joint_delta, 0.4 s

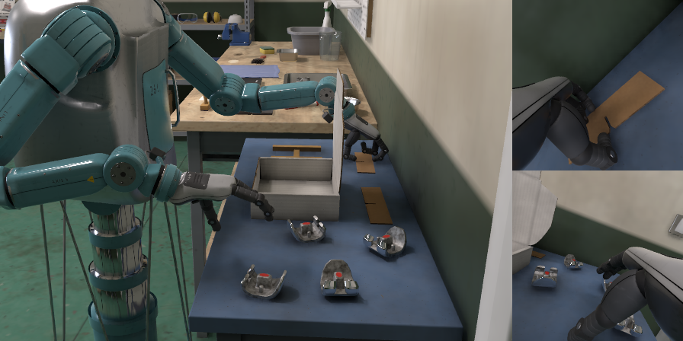R joints -40 25 20 143 30 -34 29, 340 -296 967, 47 33 -82, 88 -24 41, 96, tips 15 -9 124, 21 102 125, 4 103 125. L joints 40 21 -20 71 23 -63 11, 617 284 876, 0 0 -100, -100 2 0, 25, tips 16 -19 106, 16 -75 107, 6 -44 69. Torso joints 366. Base. Camera 446 -1226 1400, -8 94 -34, 100 8 -1

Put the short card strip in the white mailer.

R500500500500500500500463t500520500i500481500m500480500 L503503501514502483503485t500492498i501508498m500500496 B500500500
